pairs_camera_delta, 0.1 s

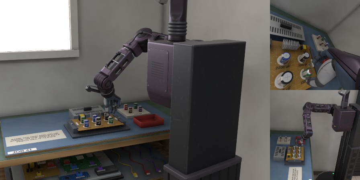R -117 107 1522, -1 97 24, 35 -23 91, 39, tips 13 13 104, 20 65 105, 5 65 105, -8 33 55, -18 33 50. Base. Camera 566, 1 -97 -24

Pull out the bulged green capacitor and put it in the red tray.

position x=+0 y=+6 z=+2 grip=-7 thumb thumb_x=+0 thumb_y=+5 thumb_z=+0 index index_x=+0 index_y=-5 index_z=+0 middle middle_x=+0 middle_y=-5 middle_z=+0 ring ring_x=+0 ring_y=+0 ring_z=-1 little little_x=+0 little_y=+0 little_z=+0 | base forward=+0 left=+0 turn_left=+0.0
